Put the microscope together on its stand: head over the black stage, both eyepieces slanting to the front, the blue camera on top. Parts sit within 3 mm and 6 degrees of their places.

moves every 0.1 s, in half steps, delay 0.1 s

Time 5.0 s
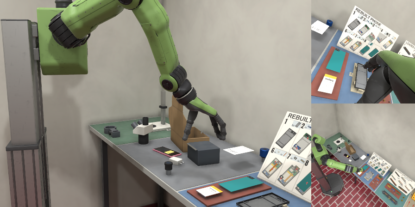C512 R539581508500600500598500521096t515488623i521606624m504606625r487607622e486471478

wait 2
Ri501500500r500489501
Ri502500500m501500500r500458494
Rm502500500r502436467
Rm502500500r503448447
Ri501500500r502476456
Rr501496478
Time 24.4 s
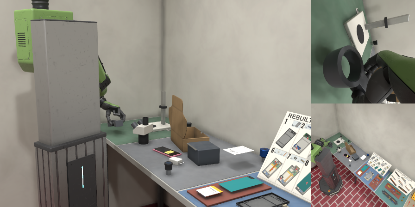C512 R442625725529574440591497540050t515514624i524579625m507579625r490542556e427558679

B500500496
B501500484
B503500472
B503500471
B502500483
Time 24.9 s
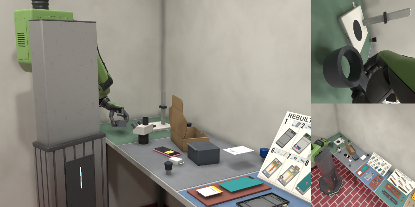C512 R451625722525574438594497535050t515514624i524579625m507579625r490542556e432558678

hold
hold
hold
R498498500
hold
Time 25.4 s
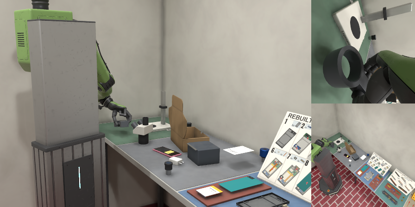C512 R451625722525574438594497534050t515514624i524579625m507579625r490542556e433558677

hold
hold
R498494500
R500482500e500484500
R500466500e500466500
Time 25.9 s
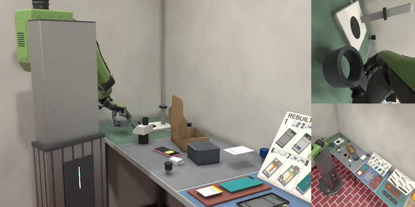C512 R451623722525574438594497534050t515514624i524579625m507579625r490542556e433558677

R500450500e500454500
R498442498e504452500
R498440498e504452500
R500444500e502452500
R500448500e500452502
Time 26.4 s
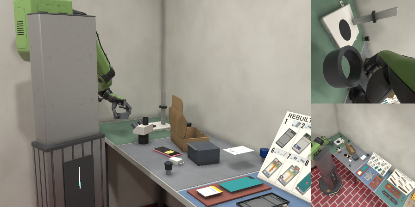C512 R451610722525574438594497534050t515514624i524579625m507579625r490542556e434545677

R500456500e498454502
R498470498e494460501
R498486498
hold
hold
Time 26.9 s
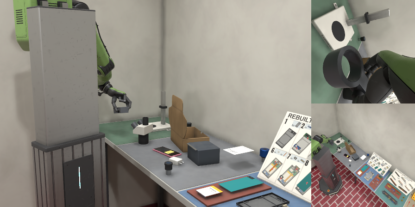C512 R451604721525574438594497534050t515514624i524579625m507579625r490542556e433537677

hold
hold
R509500511504492502500
R520504522510484503500
R532504536513474506500
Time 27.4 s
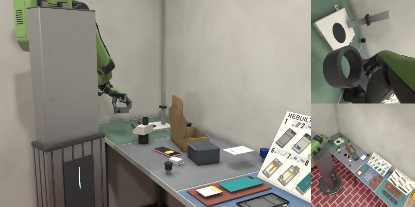C512 R453605724527576441592497539050t515514624i524579625m507579625r490542556e435537677

R539504547515468506500
R542500553518466504500
R540496553520464504500
R540488553520464502500
R539484551518464500500
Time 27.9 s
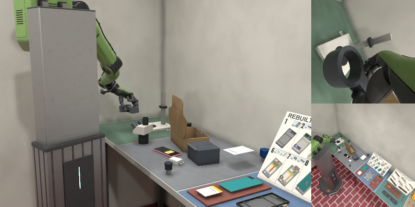C512 R465605737539584463576492564050t515514624i524579625m507579625r490542556e446535674

R538478553518464500500
R536472552518464500500
R534466552518464498500t503533492r500501499
R531462550516464498500
R529458550516464498500
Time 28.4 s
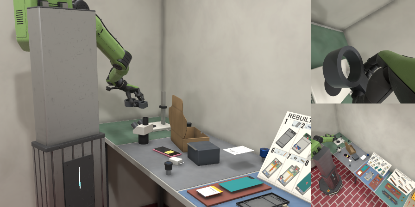C512 R475597753549587493549479585050t516514624i524579625m507579625r490543555e459527672

R525454547514464498500
R521450547514462498500
R517448544512462497500
R511446544510462497500
R507446541506462499500
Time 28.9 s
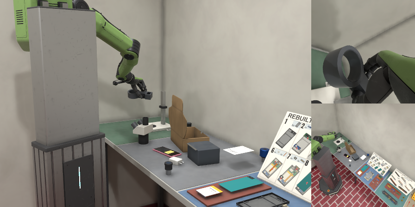C512 R480586765549586516521470593050t516514624i524579625m507579625r490543555e470513673

R504448539504460498500
R502450534500462500500
R503456528496462500500
R505462525490462499500
R514472516484464496500
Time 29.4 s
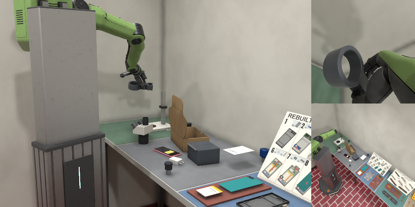C512 R481574775541586531485473595050t516514624i524579625m507579625r490543555e474495679

R527480507482466496500
R547490493479470494500
R565496479477472493500
R570502466477474491500
R569502459481478492500
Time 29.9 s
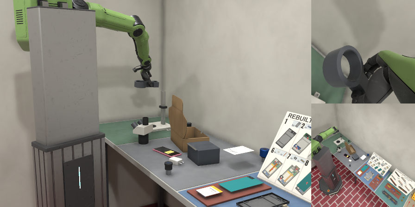C512 R495573771539589524459494591050t516514624i524579625m507579625r490543555e473488681

R557504460487486494500
R542502468490490497500
R520502482
R507500493498498498500
hold
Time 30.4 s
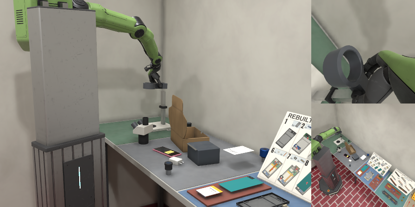C512 R503575765539589521453500588050t516514624i524579625m507579625r490543555e475490679

hold
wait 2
Rt502533492m498485497
R498494500
hold
hold
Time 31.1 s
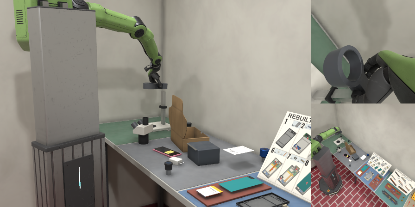C512 R503574766540589521453500588050t516514624i524579625m506579625r490543555e475489679

hold
R498498498500498500500
R498498498500496498500
hold
hold
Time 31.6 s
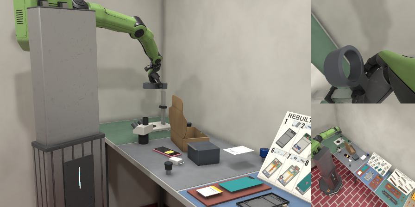C512 R503574766540589522451501587050t516514624i524579625m506579625r490543555e475490679

Rt501533492m500485497
hold
hold
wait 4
R498498498
R498500498e498504502
